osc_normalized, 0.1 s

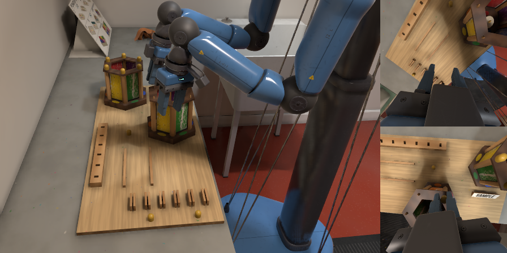R 494 -142 196, 26 7 -96, 26 -96 0, 16. L 453 84 221, 14 -5 -99, -86 -51 -9, 42. Base. Camera 521 884 726, -13 -81 -58, -99 13 4

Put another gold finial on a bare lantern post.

[0.000, 0.001, -0.014, 0.000, 0.000, 0.000, 1.00, 0.000, 0.000, 0.000, 0.000, 0.000, 0.000, 0.11, 0.000, 0.000, 0.000]
